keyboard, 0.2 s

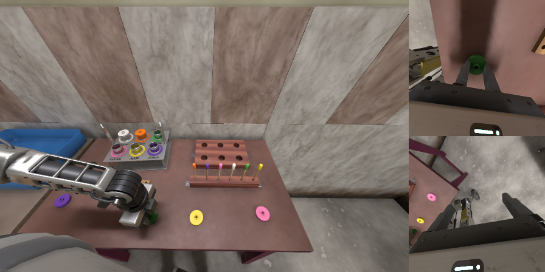R 449 289 26, 0 100 0, 81 0 -59, 110. L -190 517 158, 0 100 0, 14 0 99, 30. Base. Camera 1342, 0 68 73, 100 0 0

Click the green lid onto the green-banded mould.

L> x24
